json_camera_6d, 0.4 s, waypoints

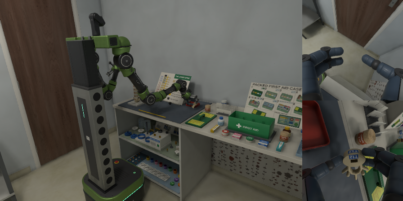R 407 32 1841, 76 65 -2, 39 -47 -79, 34, tips 0 -25 129, 12 26 131, -12 25 131. L -452 -279 2166, -69 56 46, 24 -42 87, 35, tips 0 27 129, 12 -26 131, -12 -26 130. Base. Camera 1507, -6 -95 -32
{"right": {"position": [0.407, 0.032, 1.841], "rotation": [0.523, -0.591, 0.614, 0.390, -0.475, -0.789], "gripper": 0.034, "thumb": [0.000, -0.025, 0.129], "index": [0.012, 0.026, 0.131], "middle": [-0.012, 0.025, 0.131]}, "left": {"position": [-0.452, -0.279, 2.166], "rotation": [-0.683, -0.713, -0.157, 0.241, -0.423, 0.873], "gripper": 0.035, "thumb": [0.000, 0.027, 0.129], "index": [0.012, -0.026, 0.131], "middle": [-0.012, -0.026, 0.130]}, "base": [0.000, 0.000, 0.000]}

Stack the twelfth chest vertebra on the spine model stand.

{"right": {"position": [0.416, 0.025, 1.844], "rotation": [0.254, -0.504, 0.826, 0.494, -0.666, -0.559], "gripper": 0.019, "thumb": [0.000, -0.018, 0.126], "index": [0.012, 0.019, 0.129], "middle": [-0.012, 0.018, 0.129]}, "left": {"position": [-0.452, -0.279, 2.166], "rotation": [-0.683, -0.713, -0.156, 0.241, -0.423, 0.874], "gripper": 0.036, "thumb": [0.000, 0.027, 0.129], "index": [0.012, -0.026, 0.131], "middle": [-0.012, -0.026, 0.130]}, "base": [0.000, 0.000, 0.000]}
